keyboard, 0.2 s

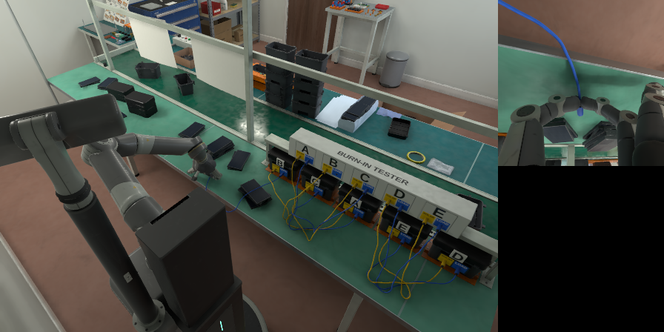R -225 1099 1133, 11 94 33, -87 -7 49, 0, tips 0 -14 158, 30 116 165, 0 9 161, -30 120 161. Base. Camera 1868, -2 68 74, 100 3 0

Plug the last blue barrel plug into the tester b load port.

> r21 l1 thumb 0 -3 3 index 0 -5 4 middle 0 5 4 ring 0 -4 3
